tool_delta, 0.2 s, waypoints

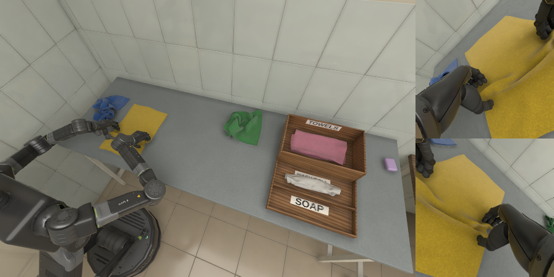R -476 994 617, -3 100 3, 32 -2 95, 39, tips 16 25 123, 21 77 125, 4 81 124, -12 80 122, -28 82 109. L -667 993 700, 4 100 0, -48 2 -88, 48, tips 15 -17 124, 21 -79 125, 4 -80 125, -13 -80 122, -27 -81 109. Base. Camera 1010, -6 84 54, 100 7 0

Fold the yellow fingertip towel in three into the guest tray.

R500500501502500500491t500502500i500496499m500494500r500491500l500491500 L499500502498500499514t501508500i500497500m500498500r500498500l500497500 B500501500
